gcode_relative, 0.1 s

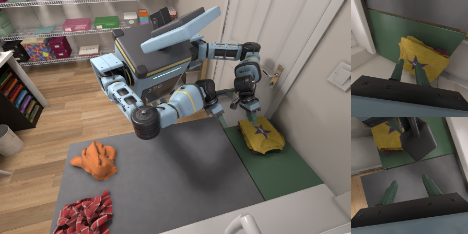R 477 104 944, 45 27 -85, 84 -46 30, 65. L 573 237 938, 49 12 -86, -80 45 -40, 30. Base. Camera 770 -415 1553, -54 42 -73, 61 79 0

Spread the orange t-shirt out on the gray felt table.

M100 (base) -5.0 -13.5 -1.4
